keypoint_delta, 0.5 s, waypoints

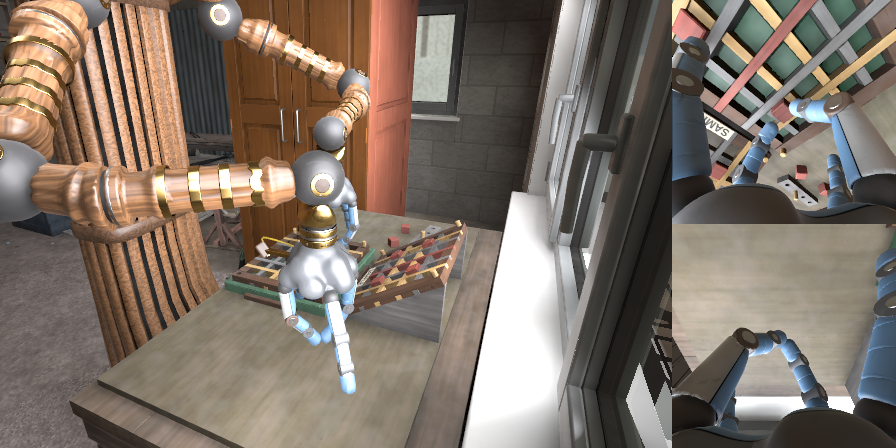R -30 443 571, 0 100 0, 94 0 35, 0, tips 0 -9 178, 131 0 169, 0 8 178, -131 0 169. L -12 444 974, 1 100 -2, -91 2 42, 28, tips 0 23 178, 118 0 176, 0 -24 178, -118 0 176. Base. Camera 531, 0 38 93, 100 1 0

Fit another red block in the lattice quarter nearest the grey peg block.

R500500500500500500500500500t500503499i500500500m500497498r500500500 L500498500505499498497500502t500498501i528500481m500502500r472500481 B500500500
